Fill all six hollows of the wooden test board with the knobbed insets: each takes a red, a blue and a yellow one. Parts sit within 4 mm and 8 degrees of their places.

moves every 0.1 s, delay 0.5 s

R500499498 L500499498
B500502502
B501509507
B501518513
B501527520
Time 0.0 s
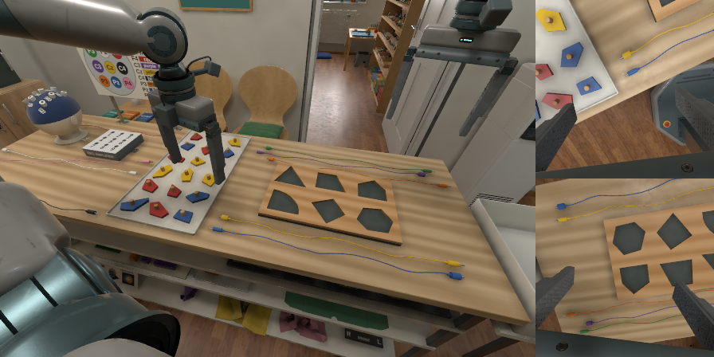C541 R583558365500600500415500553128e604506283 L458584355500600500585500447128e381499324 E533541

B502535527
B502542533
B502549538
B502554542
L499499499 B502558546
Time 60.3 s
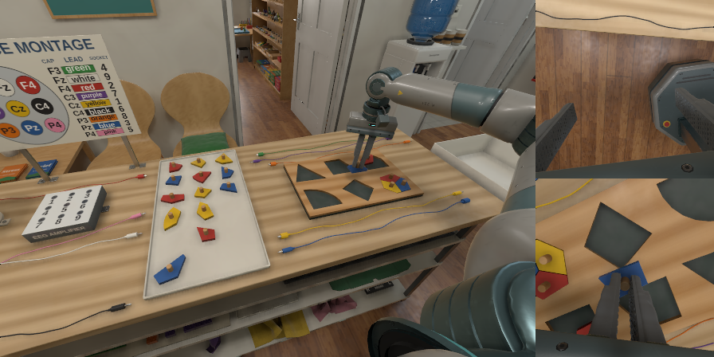C541 R578619409500600499404500529012e626549339 L370584252500600500587500549128e360499170 E471541

R508515507
R502509502
R500503500501500500500
R499500499
hold
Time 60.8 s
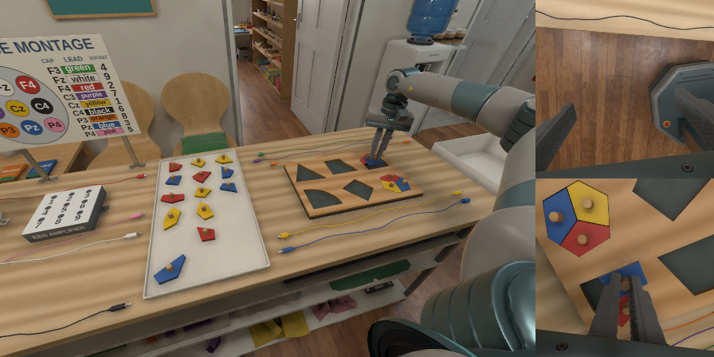C541 R596624423500600499404500528012e622550343 L370583252500600500587500549128e360499169 E471541

hold
hold
hold
R498498498
hold
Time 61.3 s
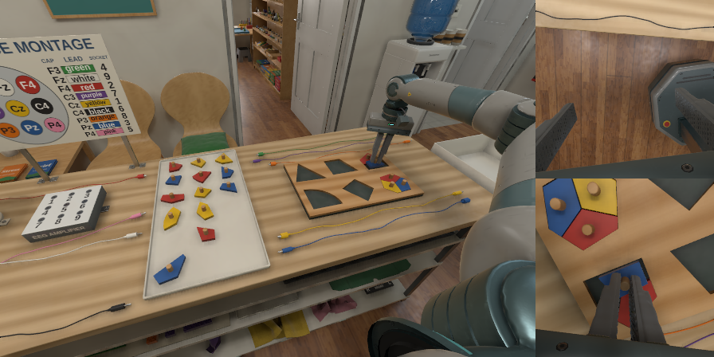C541 R598628425500600500404500528012e622551343 L370583252500600500587500549128e360499170 E471541

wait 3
R500499500
R500500500
R500502500
R500504500
R500505499
R500505499
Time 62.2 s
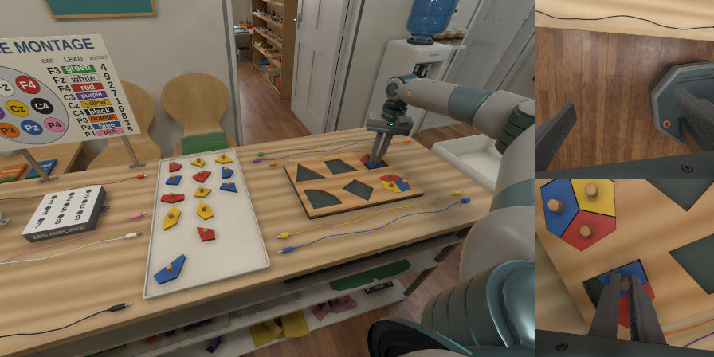C541 R597628424500600500404500528012e622551343 L370583252500600500587500549128e360499170 E471541

R499504498
R498503498
R498503497
R498502497
R499502498
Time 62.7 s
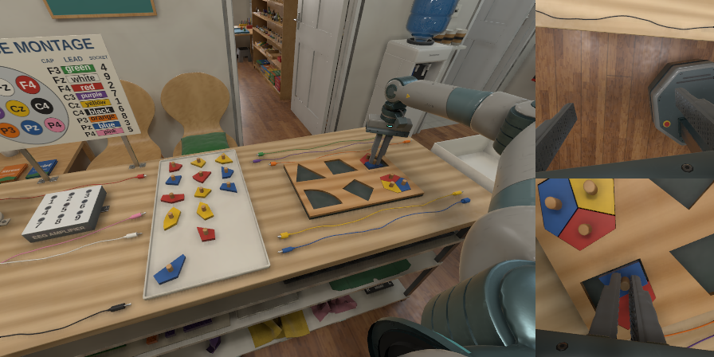C541 R597630425500600500404500528012e621551344 L370583252500600500587500549128e360499169 E471541

hold
hold
R500499499
hold
hold
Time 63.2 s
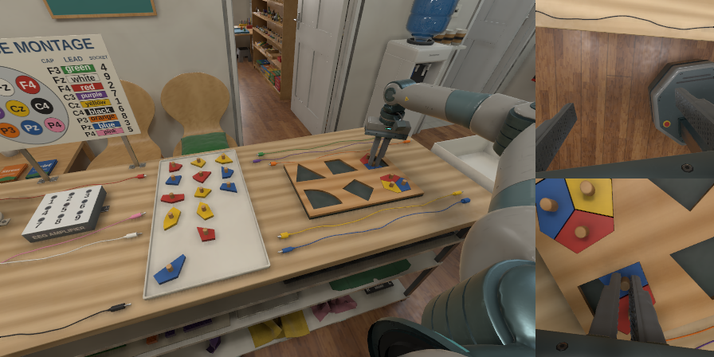C541 R597631424500600500404500528012e621552344 L370583252500600500587500549128e360499170 E471541

hold
R500500499500500500516
hold
R499495498
R498488498
R493477496
R485469493
R469469488
R454473482500499500500
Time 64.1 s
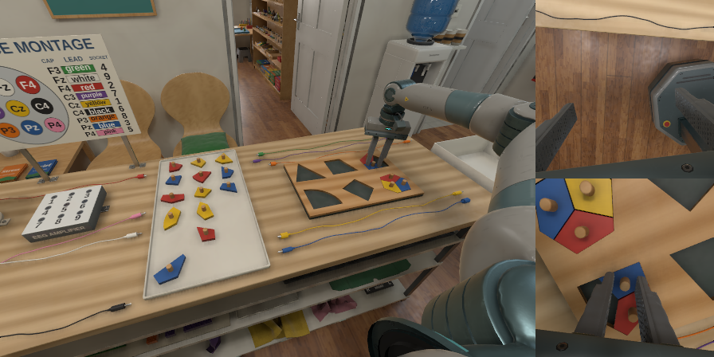C541 R597631424500600500404500528028e621552344 L370583252500600500587500549128e360499170 E471541

R443481479
R439487477
R437493476e487494511
R436496475e484492513
R436498475500499501500e482495515
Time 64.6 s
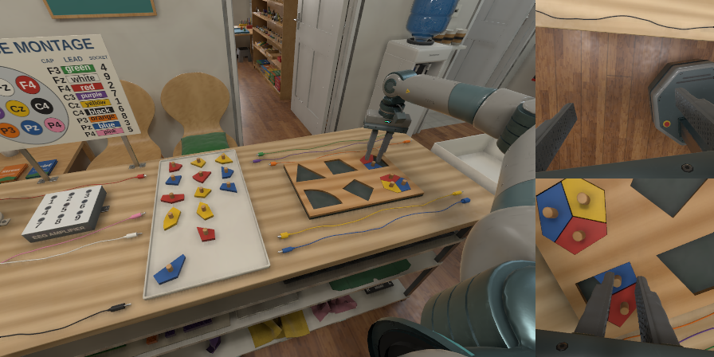C541 R588621421500600500404500527028e622549343 L370583252500600500587500549128e360499170 E471541

R436499475e479497517
R436499475499498501500e475497519
R436500475e472495520
R436499476e470494520
R437498476
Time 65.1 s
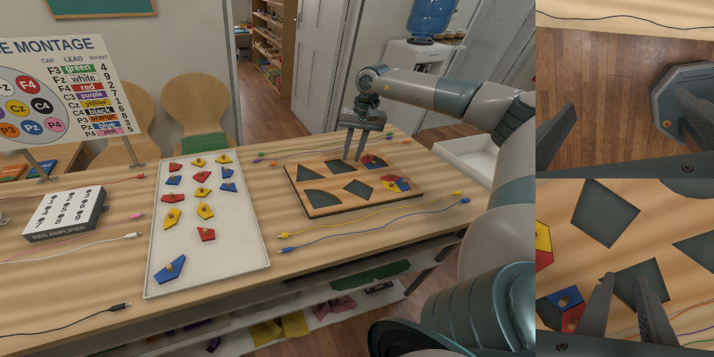C541 R564618412501600501404501527028e617547347 L370583252500600500587500549128e360499170 E471541

R437499475500499500500
R437499475
R436500475
R436499476500499501500e453495521
R436499476e453494519
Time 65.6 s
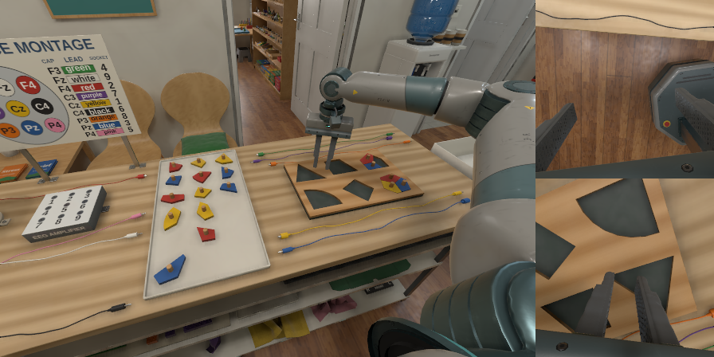C541 R538618402500600500403500525028e606545355 L370584252500600500587500549128e360499170 E471541

R437499476500499501500e449494518
R437499476e448495516
R437499476
R437499476500499501500
R437499476
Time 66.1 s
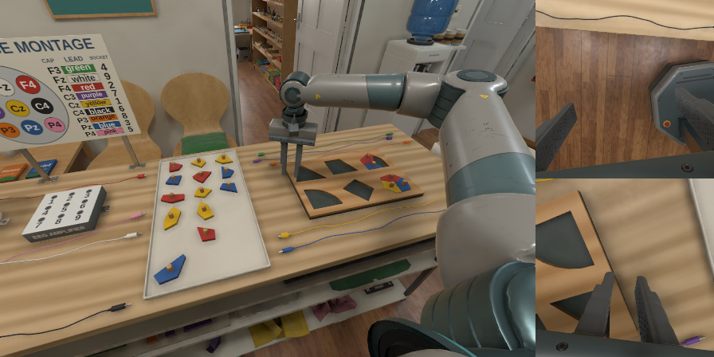C541 R511618392501600500403501524028e588543363 L370584252500600500587500549128e360499169 E471541

R437500476
R437502476500499500500
R438504476e438500502
R441507477500499501500
R450512480500499501500
